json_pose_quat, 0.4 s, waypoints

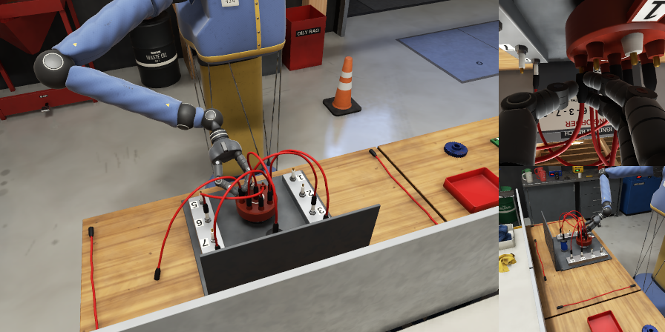R 777 -221 151, 88 9 -47, -4 99 12, 5, tips 0 -16 175, 15 11 177, -15 13 178. Base. Camera 1593 -407 1003, -72 20 -67, 30 95 -4
{"arm": {"position": [0.777, -0.221, 0.151], "rotation": [0.510, 0.015, 0.858, 0.061], "gripper": 0.005, "thumb": [0.000, -0.016, 0.175], "index": [0.015, 0.011, 0.177], "middle": [-0.015, 0.013, 0.178]}, "base": [0.000, 0.000, 0.000]}

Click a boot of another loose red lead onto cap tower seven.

{"arm": {"position": [0.776, -0.222, 0.134], "rotation": [0.510, 0.015, 0.858, 0.059], "gripper": 0.000, "thumb": [0.000, 0.017, 0.156], "index": [0.015, -0.012, 0.166], "middle": [-0.015, -0.019, 0.160]}}
